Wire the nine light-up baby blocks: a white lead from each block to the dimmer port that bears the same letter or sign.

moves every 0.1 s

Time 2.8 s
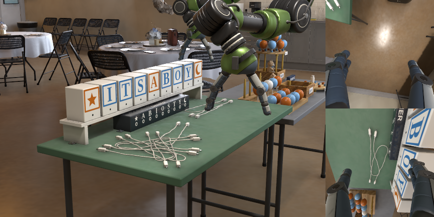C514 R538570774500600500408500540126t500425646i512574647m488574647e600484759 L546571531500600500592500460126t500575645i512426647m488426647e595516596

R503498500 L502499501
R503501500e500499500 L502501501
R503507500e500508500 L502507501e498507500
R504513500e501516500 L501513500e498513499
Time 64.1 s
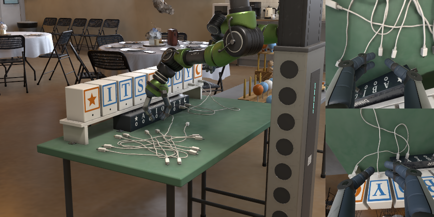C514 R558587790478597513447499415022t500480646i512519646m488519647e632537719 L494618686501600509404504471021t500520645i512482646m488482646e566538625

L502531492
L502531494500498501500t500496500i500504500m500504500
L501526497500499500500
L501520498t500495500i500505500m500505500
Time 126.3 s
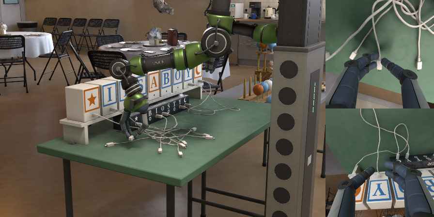C514 R558587790478597513447499415022t500480646i512519646m488519647e632537719 L473621641488599501591511459005t500511645i512490647m488487647e547540641

L509487494
L503495497501505501500
hold
hold
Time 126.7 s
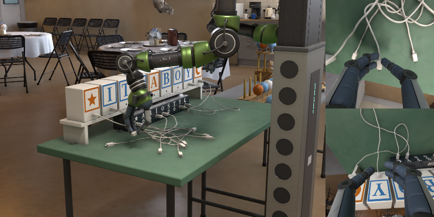C514 R558587790478597513447499415022t500480646i512519646m488519647e632537719 L475617640486599504585514450005t500511645i512490647m488487647e552540640

hold
L505493510500509500500
L509486521499519500500
L515480535499530500500
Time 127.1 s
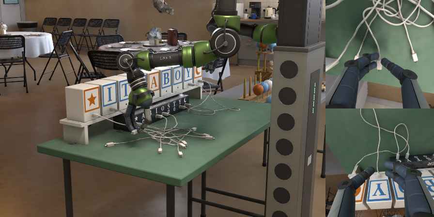C514 R558587790478597513447500415022t500480646i512519646m488519647e632537719 L476615643487599505580514442005t500511645i512490647m488487647e553540640

L518479544500537500500
L521483551500541500500
L522489556500544501500
L523495558500545501500
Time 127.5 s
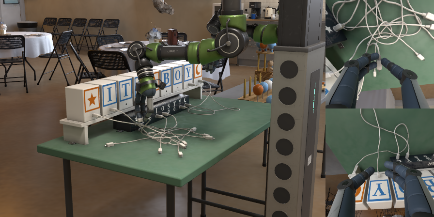C514 R558587790478597513447500415022t500480646i512519646m488519647e632537719 L482609660490599509545513412005t500511645i512490647m488487647e559540637

L523500559501545500500
L523506558501545500500
L521512557501544500500
L519521554501544500500
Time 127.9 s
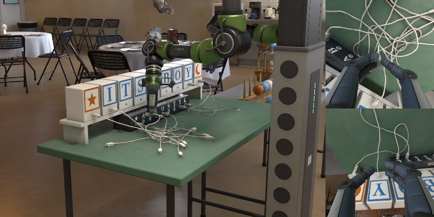C514 R558587790478597513447500415022t500480646i512519646m488519647e632537719 L489611681496599513492513401005t500511645i512490647m488487647e557540635

L515527551501543500500
L505530544502539500500
L496529537502533501500
L489524526502521501500
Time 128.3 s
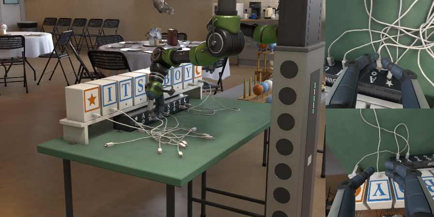C514 R558587790478597513447499415022t500480646i512519646m488519647e632537719 L492621698503599514447514416005t500511645i512490647m488487647e552540640

L487518517
L490510508
L495504503500500500500
hold
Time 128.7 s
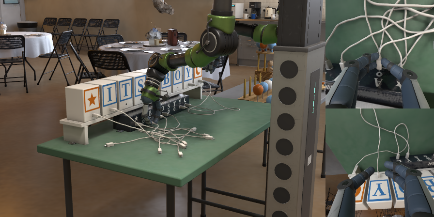C514 R558587790478597513447499415022t500480646i512519646m488519647e632537719 L488626702503599515440514421005t500511645i512490647m488487647e548540645

hold
hold
hold
L499499501
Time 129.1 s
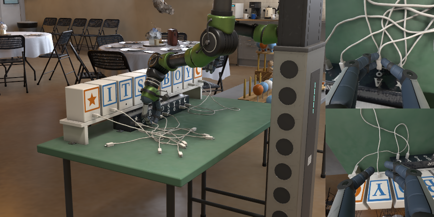C514 R558587790478597513447499415022t500480646i512519646m488519647e632537719 L488626702503599515440514421005t500511645i512490647m488487647e548540645

L498498502
L496498503
L495499503
L495499503
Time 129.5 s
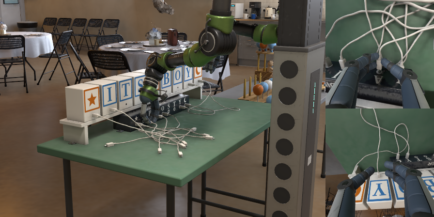C514 R558587790478597513447499415022t500480646i512519646m488519647e632537719 L486625703503599515440514421005t500511645i512490647m488487647e547540646

L495499503
L495499504
L494499505
L493499505
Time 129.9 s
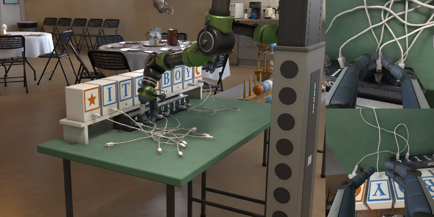C514 R558587790478597513447499415022t500480646i512519646m488519647e632537719 L485625704504599514440514421005t500511645i512490647m488487647e546540648

L492499506
L491499507
L491499507
L491498507
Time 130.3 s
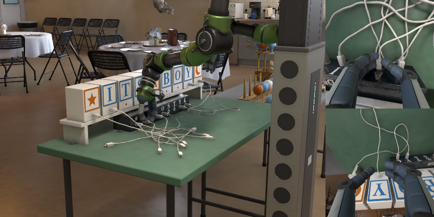C514 R558586790478597513447499415022t500480646i512519646m488519647e632537719 L484625705504599514440514421005t500511645i512490647m488487647e544539649

L489498508
L487499510
L499501500500500500500
L501500500501500501500
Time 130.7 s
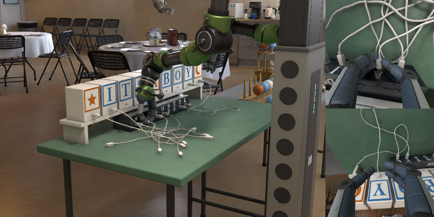C514 R558586790478597513447499415022t500480646i512519646m488519647e632537719 L483625705505599514440514421005t500511645i512490647m488487647e543539650

hold
hold
hold
hold
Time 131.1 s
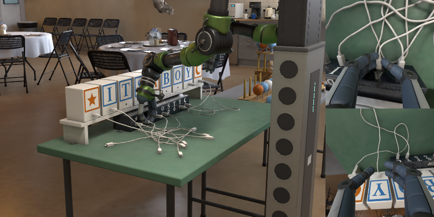C514 R558587790478597513447499415022t500480646i512519646m488519647e632537719 L483625705504599514440514421005t500511645i512490647m488487647e544539649

L500499501501500501500
L501499500
L501499500501500501500
hold
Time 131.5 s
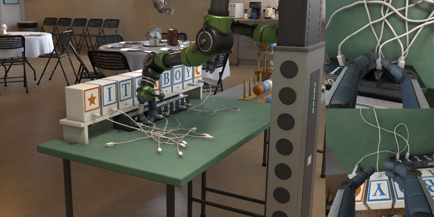C514 R558587790478597513447499415022t500480646i512519646m488519647e632537719 L483625705504599514440514421005t500511645i512490647m488487647e545540648

hold
hold
R499513492499511500500 Li500513494
R497526484499524500500 L501499500t500490496i500508496m500509496
R494538473498536504500 Lt500501499i500499498m500501498
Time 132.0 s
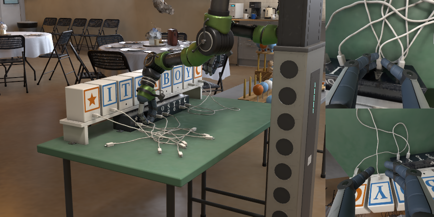C514 R557591788480597515437499422022t500480646i512519646m488519647e631537721 L484625705503599515440514421005t500511645i512490647m488487647e545540648

R492541464497544509500 Lt500508500i500492499m500495499
R491535454494547513500 Lt500509501i500491500m500494500
R490526447492548516500 L502496499t500509501i500491501
R489516442490548518500 L504484495t500504501i500496501
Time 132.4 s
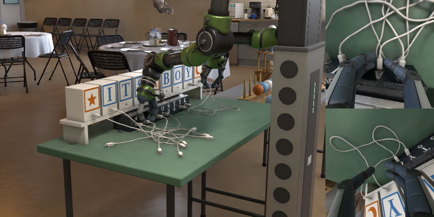C514 R554603774476595521407485466022t500480646i512519646m488519647e631538726 L484625705503599515440514421020t500519645i512482646m488482647e545540648

R489510439488547518500 L505470490t500501500i500499500m500499500
R488507437485547514500 L498460476500499502500t500499500
R486506436483547508500 L489458462501498504500
R485505437481547503500 L482460451500498505500
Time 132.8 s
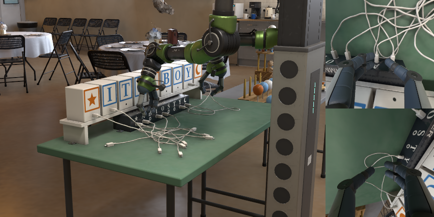C514 R550607752473594522408468524022t500480646i512519646m488519647e634537730 L483613698501599515440513421022t500520646i512481647m488481647e551540641

R484505438482547500500 L478463446500498505500
R484504439483546495500 L476467444500498505500
R484504441485545491500 L475472442500497506500
R484504442487545488500 L474477440500497506500
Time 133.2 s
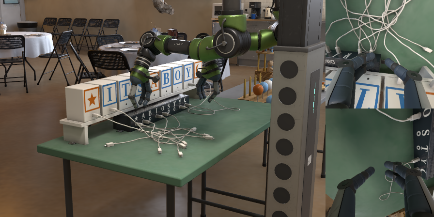C514 R546609731488598516435481573022t500480646i512519646m488519647e626539733 L475601679495599516442510419022t500520646i512481646m488481647e559540635

R485505442489546487500 L474481438500498506500
R485505441491547489500 L474483438500498506500
R484505440494548492500 L474484438499498506500
R484505438496550497500 L474484438499497506500
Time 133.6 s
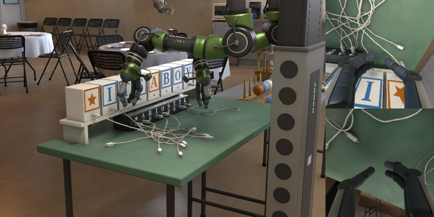C514 R542611711509599507482494598022t500480646i512519646m488519647e618540735 L466595657488598516443507418022t500520646i512481646m488481647e565539636

R485505436497551501500 L474484438499497506500
R485505436499551503500 L474484438499498506500
R486505439500549504500 L474484440499498506500
R487503446500543504500 L477487447499498505500
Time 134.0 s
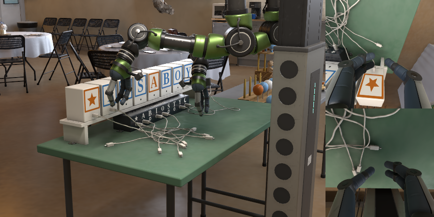C514 R538613689512599501541494591022t500480646i512519646m488519647e617540736 L458590635481597515445503416022t500520646i512481646m488481647e564539640

R489502456499535504500 L481489458500498504500
R492500472499522504500 L489494474
R496500486 L495496488
hold
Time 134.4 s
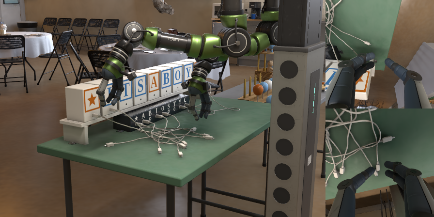C514 R535614677509600498567496574022t500480646i512519646m488519647e614540736 L453587624478596515447501415022t500520646i512481646m488481647e560540641

hold
hold
hold
hold
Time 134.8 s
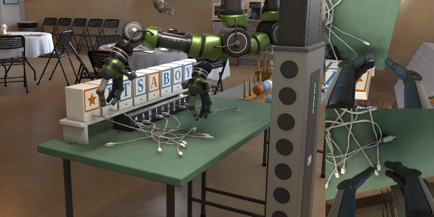C514 R535614677508600498568496573022t500480646i512519646m488519647e614540736 L453587624478596515447501415022t500520646i512481646m488481647e560540641

R504507497500501500500
R507516494500503500500
R510522491499504500500
R511524490499504500500
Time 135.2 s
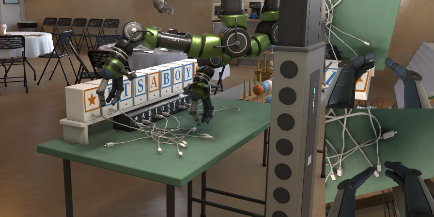C514 R537620675508600497570496571022t500480646i512519646m488519647e614540736 L453587624478596515447501415022t500520646i512481646m488481647e560540641

R509524492500503500500
R507523494500503500500
R505520496
R503517498
